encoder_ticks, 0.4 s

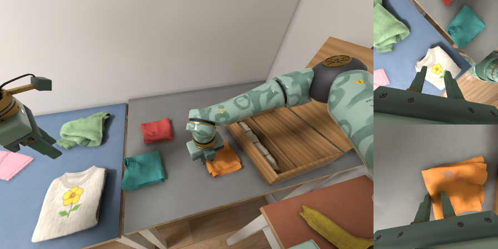R joints 104 31 -118 111 -126 89 51, 438 -167 16, 1 -18 -98, 8 -98 18, 23. L joints 115 59 -94 116 132 -105 31, 464 249 204, 8 -8 -99, -86 -50 -3, 40. Torso joints 266. Base. Head -14 46. Camera 175 -20 502, 68 -17 -72, -25 -97 0
3232,2401,707,3315,617,3062,2629,23,3353,2715,974,3371,3548,848,2401,40,266,0,0,2048,1884,2568

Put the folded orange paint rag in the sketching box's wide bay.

3239,2396,694,3318,605,3075,2633,12,3353,2715,974,3371,3548,848,2401,40,266,0,0,2048,1886,2569
